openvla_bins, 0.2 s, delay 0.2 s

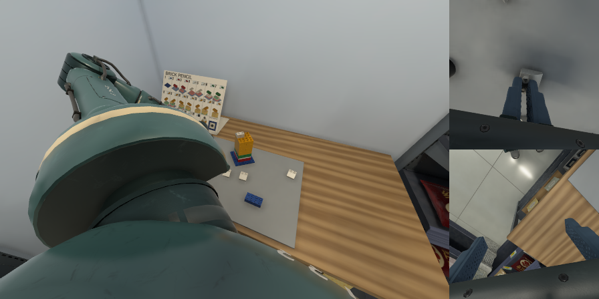R 326 144 117, 0 73 69, -50 -60 63, 110. L -84 92 678, 0 72 69, 16 -68 71, 9. Base. Head 60 43. Camera 572, 0 -73 -69

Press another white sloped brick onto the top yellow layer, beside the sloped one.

128 128 128 128 128 128 255 129 118 119 128 128 128 1 128 128 128 128 128
